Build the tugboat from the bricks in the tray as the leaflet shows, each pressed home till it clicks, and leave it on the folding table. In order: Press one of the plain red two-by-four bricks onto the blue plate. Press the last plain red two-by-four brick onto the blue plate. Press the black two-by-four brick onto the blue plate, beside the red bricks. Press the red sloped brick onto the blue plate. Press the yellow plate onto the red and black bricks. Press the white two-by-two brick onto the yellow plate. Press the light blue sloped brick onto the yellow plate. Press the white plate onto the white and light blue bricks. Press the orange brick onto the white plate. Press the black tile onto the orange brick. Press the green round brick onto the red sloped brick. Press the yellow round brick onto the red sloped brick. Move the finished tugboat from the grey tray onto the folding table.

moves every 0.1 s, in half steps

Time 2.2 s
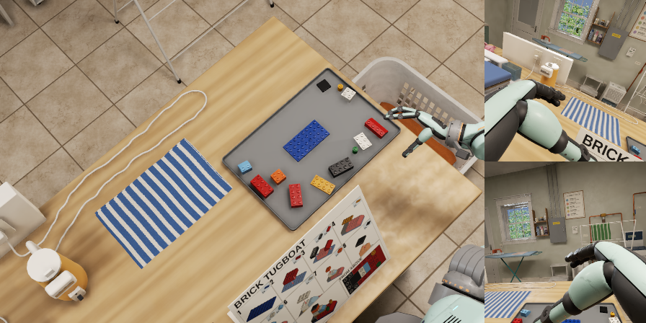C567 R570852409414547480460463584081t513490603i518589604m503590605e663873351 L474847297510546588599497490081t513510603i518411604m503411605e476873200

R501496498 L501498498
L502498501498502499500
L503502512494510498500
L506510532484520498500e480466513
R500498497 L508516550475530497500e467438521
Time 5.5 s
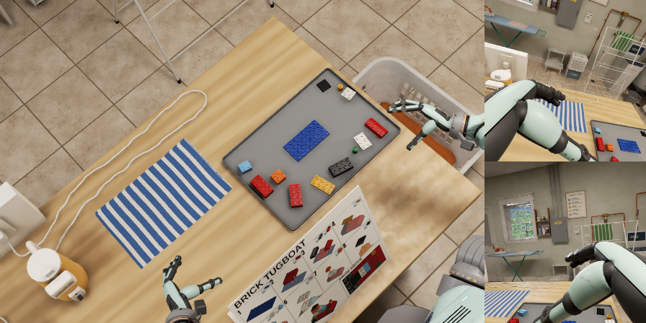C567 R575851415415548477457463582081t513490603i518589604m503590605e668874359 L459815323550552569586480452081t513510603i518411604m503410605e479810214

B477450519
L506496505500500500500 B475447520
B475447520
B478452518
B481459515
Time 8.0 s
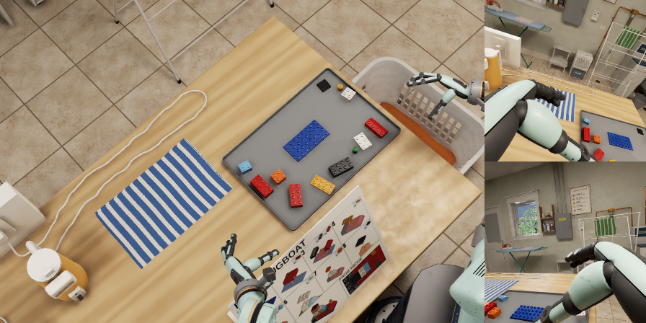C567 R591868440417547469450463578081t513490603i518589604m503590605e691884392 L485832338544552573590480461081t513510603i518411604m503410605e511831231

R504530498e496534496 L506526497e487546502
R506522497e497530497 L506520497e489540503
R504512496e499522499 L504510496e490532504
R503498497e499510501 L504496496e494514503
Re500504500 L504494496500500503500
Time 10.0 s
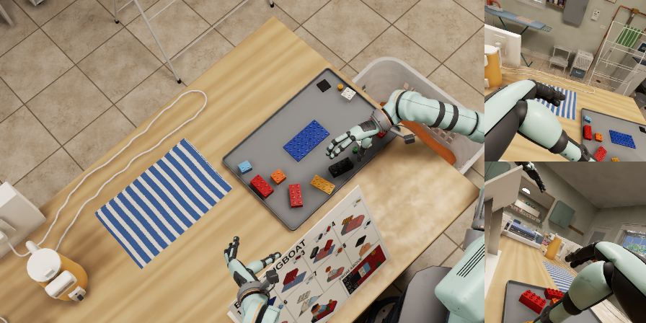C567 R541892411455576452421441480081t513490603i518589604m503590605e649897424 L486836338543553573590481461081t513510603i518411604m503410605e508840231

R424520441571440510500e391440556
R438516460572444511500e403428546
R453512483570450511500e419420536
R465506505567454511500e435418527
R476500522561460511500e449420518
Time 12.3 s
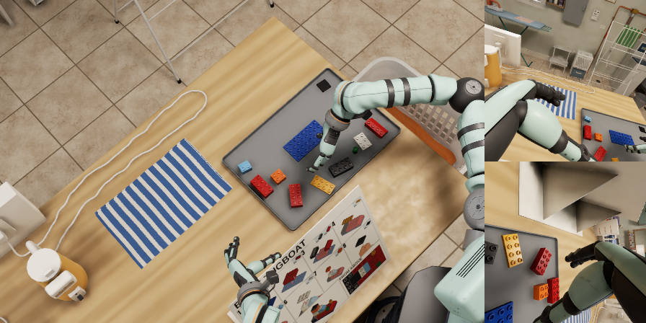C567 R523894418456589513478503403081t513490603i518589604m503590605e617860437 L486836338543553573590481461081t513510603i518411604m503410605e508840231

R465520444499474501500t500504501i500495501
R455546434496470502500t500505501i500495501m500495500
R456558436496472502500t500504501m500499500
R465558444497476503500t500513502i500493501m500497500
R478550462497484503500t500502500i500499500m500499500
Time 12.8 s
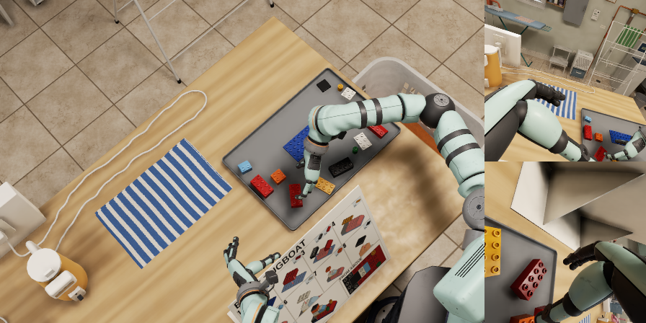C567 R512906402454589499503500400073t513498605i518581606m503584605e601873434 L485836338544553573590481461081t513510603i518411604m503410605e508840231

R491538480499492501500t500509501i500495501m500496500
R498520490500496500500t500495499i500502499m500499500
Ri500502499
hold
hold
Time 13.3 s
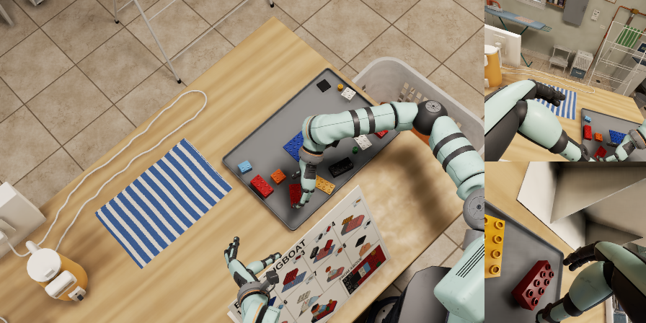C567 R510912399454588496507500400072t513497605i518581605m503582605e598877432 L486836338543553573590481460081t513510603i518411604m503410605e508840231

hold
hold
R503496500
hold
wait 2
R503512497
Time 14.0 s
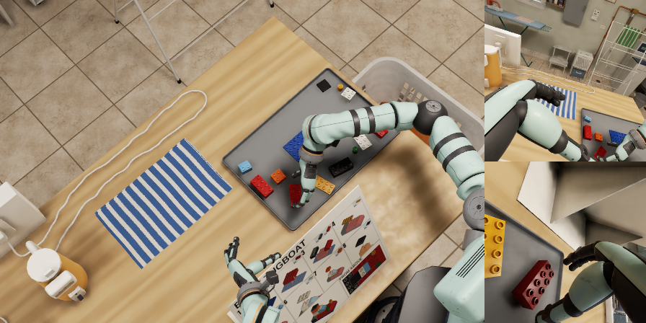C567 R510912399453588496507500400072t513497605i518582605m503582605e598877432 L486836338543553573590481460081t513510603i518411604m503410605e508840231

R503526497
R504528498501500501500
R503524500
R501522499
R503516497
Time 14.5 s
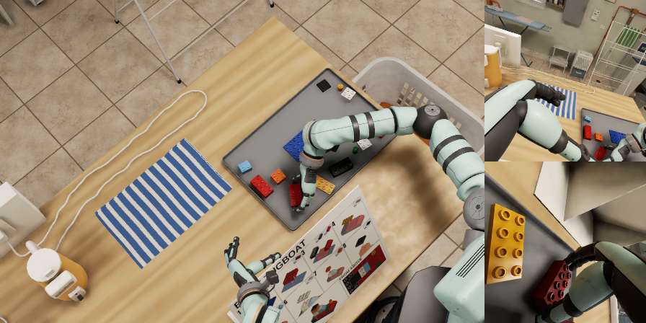C567 R511920399453588497507500400072t513497605i518582605m503582605e599881431 L486836338543553573590481461081t513510603i518411604m503410605e508840231

R503506497
hold
hold
Rt500505500i500493500m500494500
Rt500510500i500488500m500489500
Rt500511500i500488500m500488500
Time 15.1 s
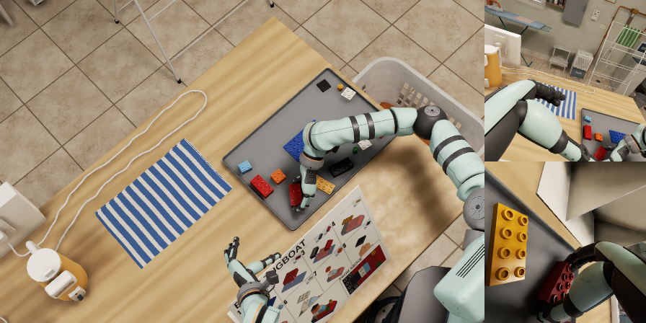C567 R511921399453588497507500400061t513502605i518575605m504575605e599882431 L486836338543553573590481460081t513510603i518411604m503410605e508840231

Rt500506500i500499500m500495500
Rt500504501i500497501m500500499
Rt500513500i500492500m500498499
Rt501520499i500486499m500494499
Rt501522499i499485499m500493500
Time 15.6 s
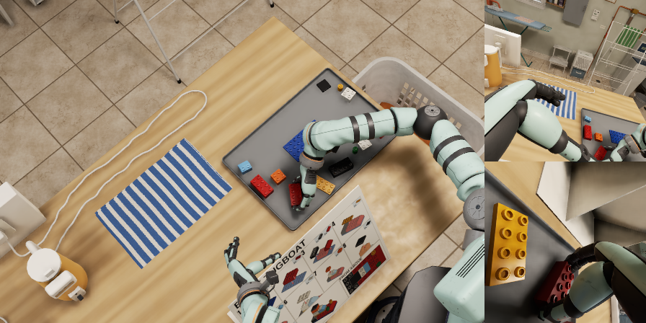C567 R511921399453588497507500400059t513503605i518574605m503574605e599882431 L486836338543553573590481460081t513510603i518411604m503410605e508840231

Ri499485499m500492500
Rt501522499
hold
hold
R503474500e494482503
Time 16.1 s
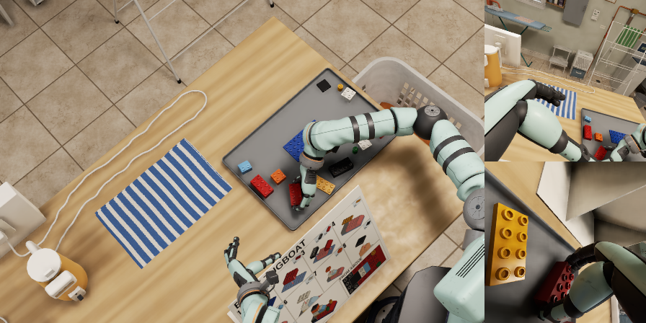C567 R511921399453588497507500400058t513503605i517573605m503574605e599882431 L486836338543553573590481460081t513510603i518411604m503410605e508840231

R503452506500504500500
R505450524500516500500
R508458549500530500500
R513468573500544500500
R516478587500554500500
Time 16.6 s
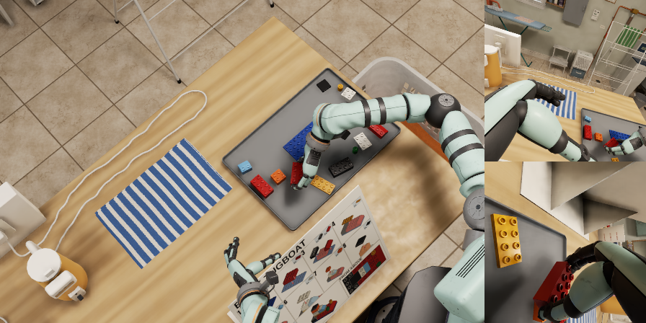C567 R513910413454588510480500402058t513503605i517573605m503574605e606873435 L486836338544553573590481460081t513510603i518411604m503410605e509840231

R516484596500558500500
R515492600500560500500
R513498593501558501500
R513504585501554501500
R510516568500542500500e513490501
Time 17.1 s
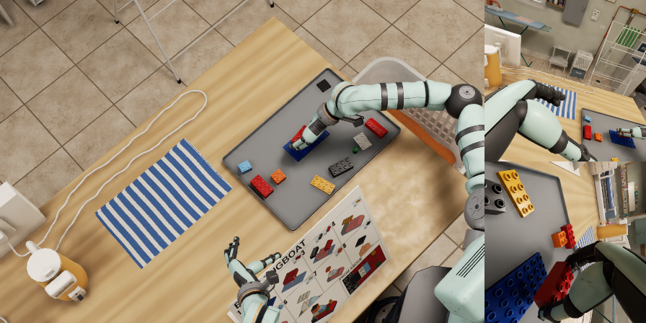C567 R516910440466589531432500426058t513503605i517573605m503574605e618867437 L486836338543553573590481460081t513510603i518411604m503410605e509840231

R507526548500530500500e503498500
R505528524503516500500
R503526506503506500500
R501512499
R501502496
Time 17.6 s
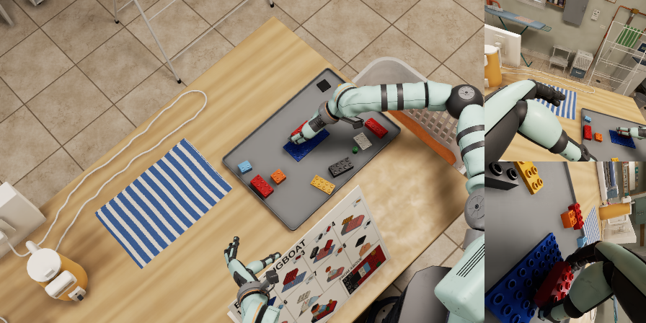C567 R517917445469588535425500434058t513503605i517573605m503574605e618867437 L486836338543553573590481460081t513510603i518411604m503410605e509840231

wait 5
R501496496
hold
hold
R501500496
R501504493
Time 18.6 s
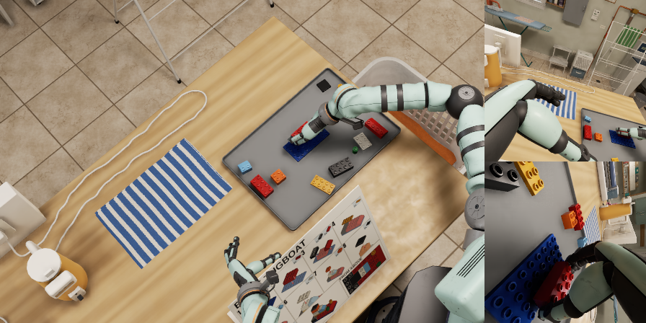C567 R517917444469588535425500434058t513503605i517573605m503574605e618868437 L486836338543553573590481460081t513510603i518411604m503410605e509840231

hold
R501500496
R501502499
R501502499
hold
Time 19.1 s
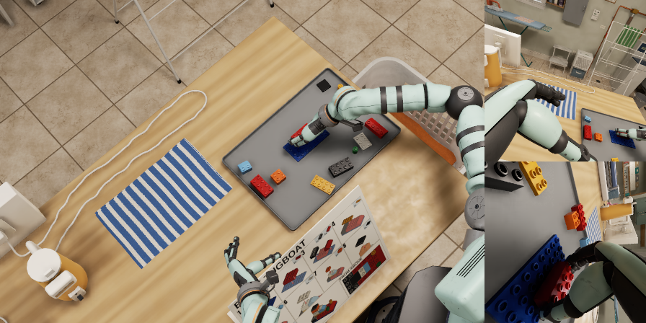C567 R517919444469588535425500434058t513503605i517573605m503574605e618868437 L486836338543553573590481460081t513510603i518411604m503410605e509840231

hold
R501500499t501532496i500479498m500490499
R501504499501500501500t502535494i500477497m500488498
R501508499t502536494i500476497
R500512500
R499514501
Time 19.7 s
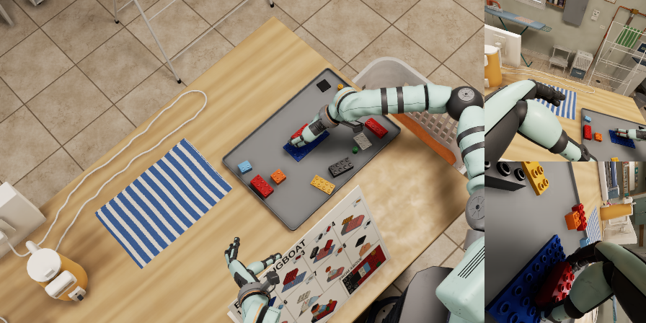C567 R517919444468588536424500434057t511503605i517572605m503573605e618869437 L486836337543553573590481460081t513510603i518411604m503410605e509840231

R500518503
R500520503
R500520503
hold
R499520504
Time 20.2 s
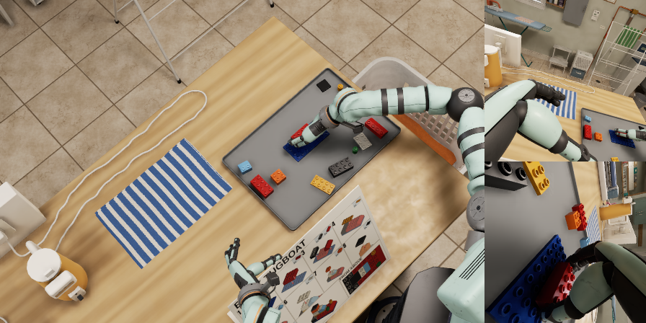C567 R517920444468588536424499435057t510503605i516572605m502573605e618869437 L486836337543552573590481460081t513510603i518411604m503410605e508840232

hold
hold
hold
R501518501
R501520501
R503520500
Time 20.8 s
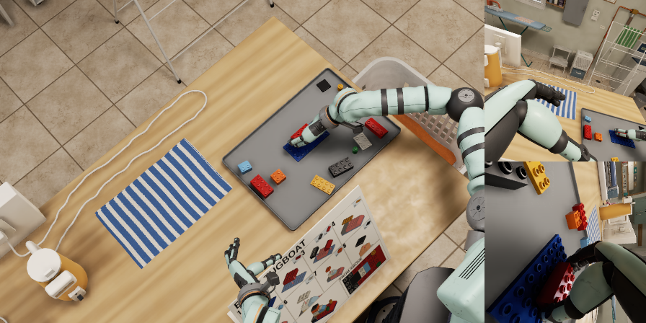C567 R517920444468588536424499435057t510503605i516572605m502573605e618870437 L486836337543553573590481460081t513510603i518411604m503410605e508840232

hold
hold
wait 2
R501506499t502519499i501488499m501494499
R501494499t501500500i500499500m500499500
R501492499t500499500i500501500m500501500
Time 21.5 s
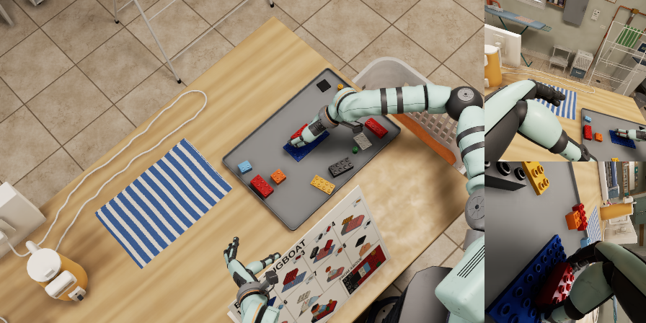C567 R517920444469588536424500435060t511501604i516573605m502573605e618869437 L485836338544553573590481461081t513510603i518411604m503410605e508840232

Rt499499500i500502500m500502500
R504492496503500506500t499499500i500502500m500503500
R504492496507502510500t499499500i500503500m500503500
R503494497506502508500t501496500i500507500m500506500
R501492499t502497500i501506500m501505500
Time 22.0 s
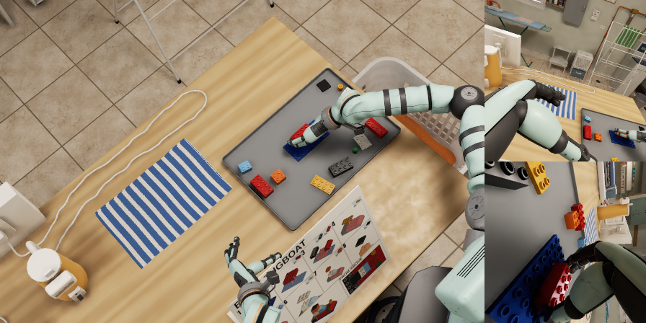C567 R517919444465585539424498435069t510497604i516579605m502579605e621868437 L486836338543553573590481460081t513510603i518411604m503410605e509840231

R500474497t502500500
R501458499499500499500t502504500i502496500m501496500
R501468501491500492500t501509500i501490500m501490500
R502486504483498483500t501513500i501487500m500488500
R499494504480498481500t501512500i500487500m500488500
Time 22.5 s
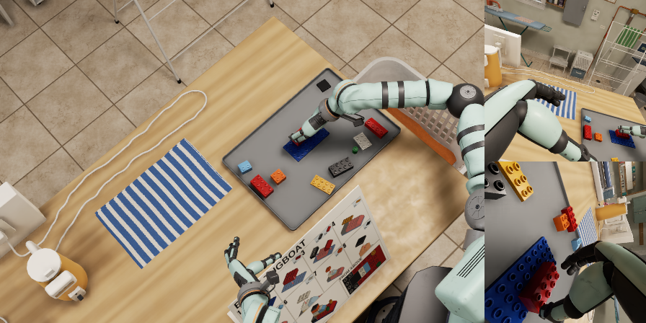C567 R517913444472591531424499435051t513506604i518570605m503571605e618866437 L486836338543553573590481461081t513510603i518411604m503410605e509840231

R499496501480500481500t500511500i500495500m500495500
R497498500480500481500t500504500i500495500m500495500
R499498501480500481500t500503500i500498500m500497500
R500498500480500481500t500502500i500497500m500498500
R499496499480498481500t501513498i500491499m500496499
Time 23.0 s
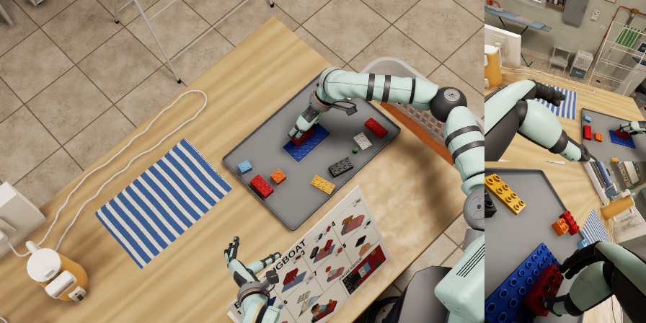C567 R517913444490599511425500434037t513514604i518563605m503564605e608868436 L486836338543553573590481461081t513510603i518411604m503410605e509840231

R499496499478498482500t500501500i500499500m500499500
R500500500481500482500t500499500i500502500
R500504500488500489500
R501506499i500502500
R503508497
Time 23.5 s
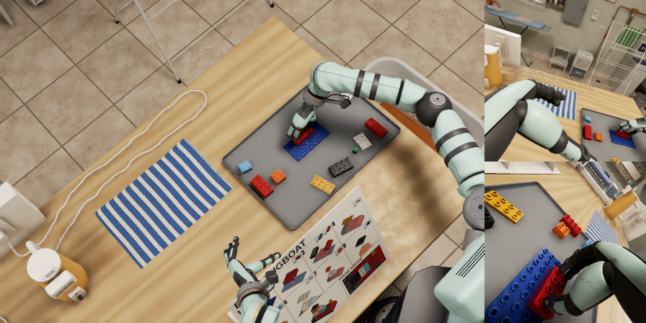C567 R517915444500600499425499434035t513516604i518563605m503563605e600869434 L486836338543553573590481461081t513510603i518411604m503410605e509840231

R503508497
R504512498
R503516500
R501518501
R501518501t500500501i500501501m500501501
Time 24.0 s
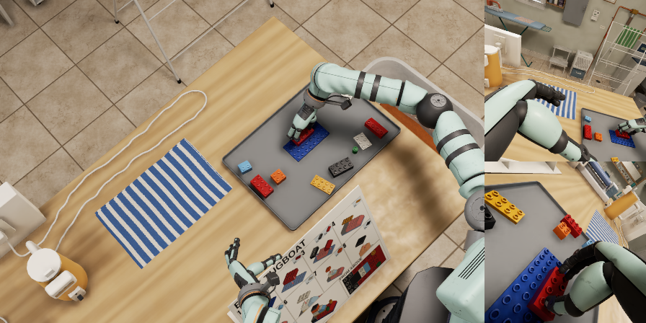C567 R517915444500600500425499434036t513515604i518563605m503563605e599870434 L486836337543552573590481460081t513510603i518411604m503410605e509840231

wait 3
Ri500502500
Rm500502501
Ri501503500
R501520501
R503522503
R503524503
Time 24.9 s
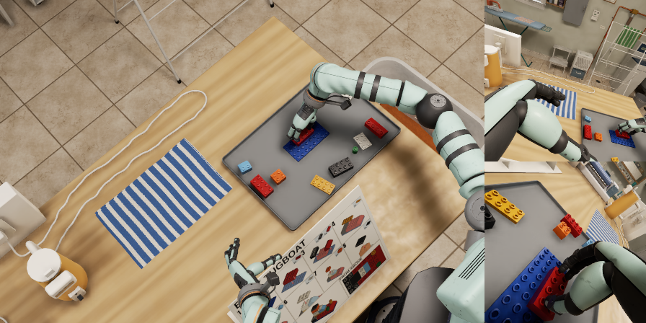C567 R517915444500600500425500434036t513515605i518564605m504563605e599869433 L486836337543552573590481460081t513510603i518411604m503410605e508840232

R501526501i500501500m500503501
hold
hold
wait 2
R503508503t500494500i499507500m500510501
R501488501t500496500i499505500m499508501
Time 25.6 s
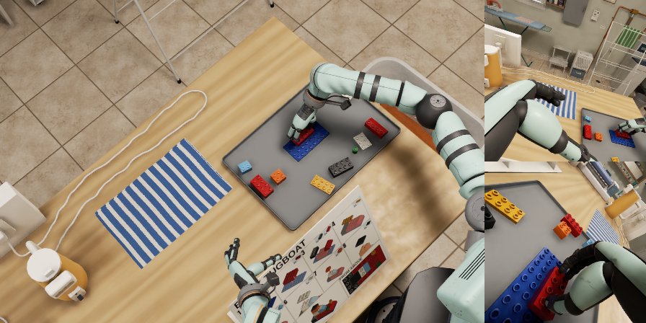C567 R517915444501600500425500434037t513515605i518565605m504564605e599869433 L486836337543552573590481460081t513510603i518411604m503410605e508840232

R500464497499504501500t500489500i499509500m499514500
R500446492502508504500t500488500i500510500m500513499
R494450480507518510500t500486500i500512500m500512499
R487464471512530517500m501506500e536474512
R481480465510538524500e545480510
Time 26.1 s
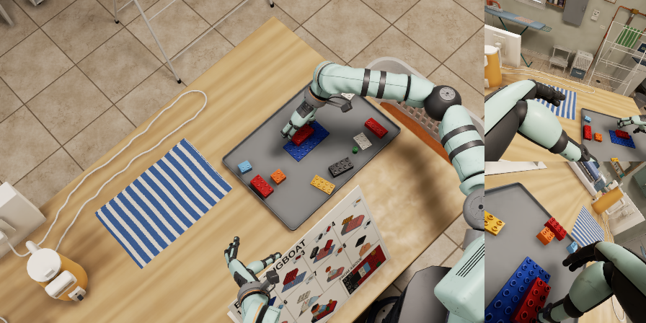C567 R514905441494600505416498445070t512498605i517581605m503582605e606863436 L486835337543553573590481460081t513510603i518411604m503410605e509840231

R474488461509542528500
R469492457505548527500
R466496451498552523500
R464496446489552517500
R462496447485554513500
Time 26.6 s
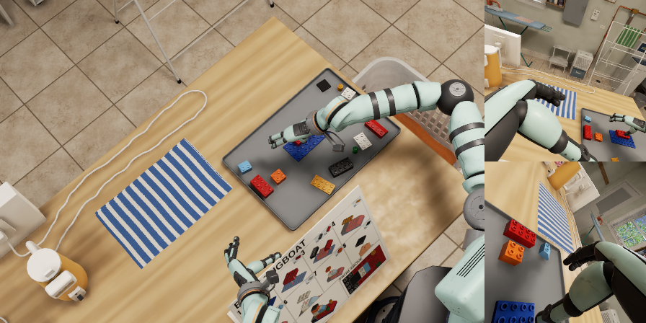C567 R505904429478597513403479489073t512496605i517582605m504582605e610860437 L486836338543553573590481460081t513510603i518411604m503410605e509840231

R462498450483556512500
R461496451485556510500
R461496454482556505500
R462498453480556498500
R464502454481552488500
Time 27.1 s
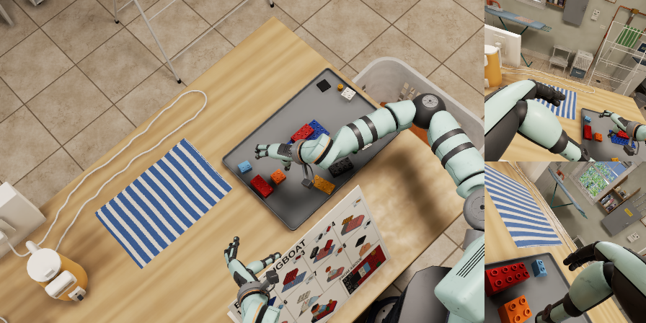C567 R494904416479597509413478543073t512496605i517582605m504582605e593868431 L486836338543553573590481461081t513510603i518411604m503410605e509840231

R465506458481548479500
R470510465484542476500
R477516472490534479500
R485524481494524486500
R494530489498514493500
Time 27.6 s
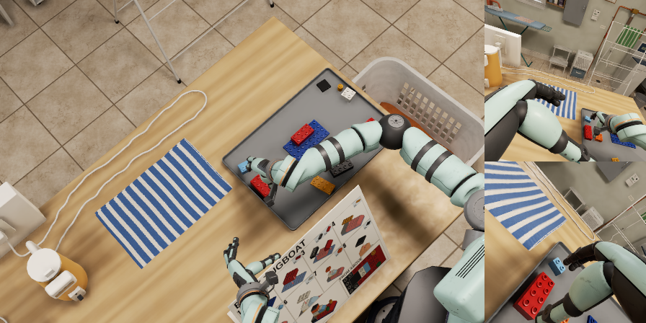C567 R486909407499600500432500573073t512496605i517582605m504582605e572869419 L486836337543553573590481461081t513510603i518411604m503410605e509840231

R500518494
R501504499500502500500
R503498500
hold
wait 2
R504498501
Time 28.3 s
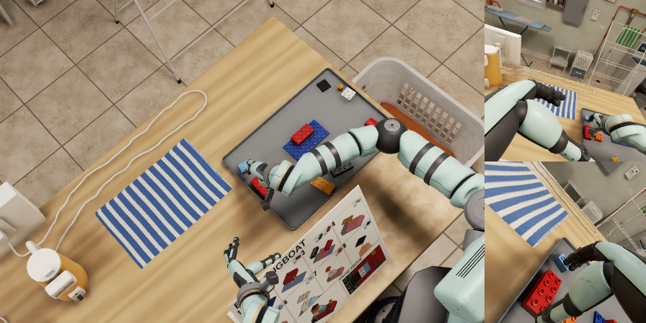C567 R486912406500600500434500575073t512496605i517582605m504582605e571871418 L486836337543553573590481460081t513510603i518411604m503410605e509840231

hold
hold
hold
R501510501
R501524501
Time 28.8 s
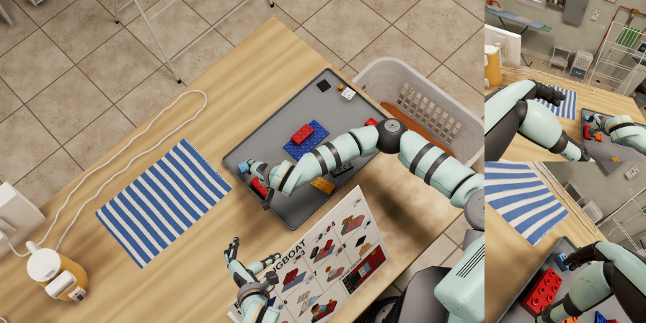C567 R486914407501600500434500575073t512496605i517582605m504582605e571871418 L486836337543553573590481460081t513510603i518411604m503410605e509840231

R503528500
R504526498
R503522497
R501516499
R503506500
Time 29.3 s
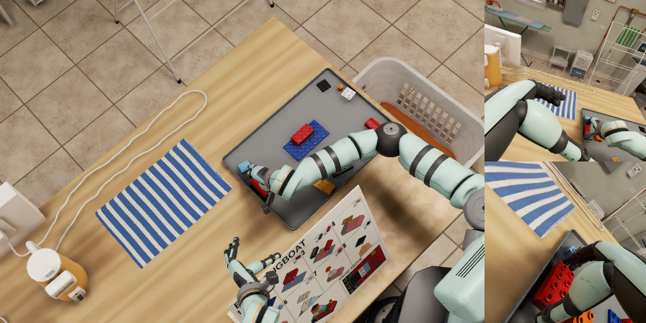C567 R486921407501600500434500575073t512496605i517582605m504582605e572875417 L486836337543553573590481460081t513510603i518411604m503410605e509840231

hold
hold
Rt500502500i500497500m500498500
Rt500508500i500492500m500492500
Rt500511500i500488500m500488500
Rt500510500i500490500m500489500
